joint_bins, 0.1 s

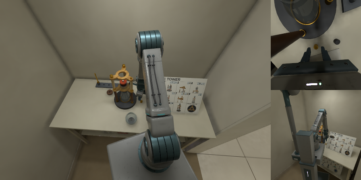R joints 11 50 -2 115 10 14 -75, 494 -95 71, 2 1 -100, 80 -60 1, 36. Torso joints 596. Base. Head -19 52. Camera -6 125 861, 58 -21 -79, -33 -94 0

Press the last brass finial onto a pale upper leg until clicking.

128 129 128 128 129 127 129 97 128 128 128 128 128 128
